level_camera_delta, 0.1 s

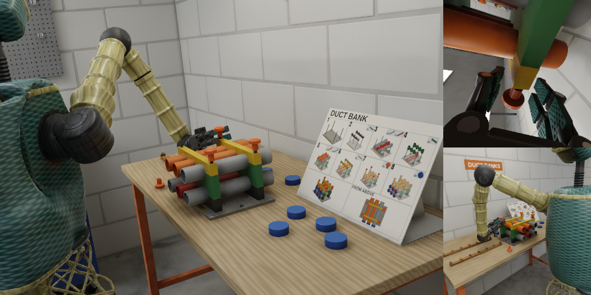R -45 348 1499, 60 -29 -75, 78 0 63, 55. Base. Camera 526, -3 25 97, 99 10 0

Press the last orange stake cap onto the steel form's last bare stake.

R494499506 B500500500
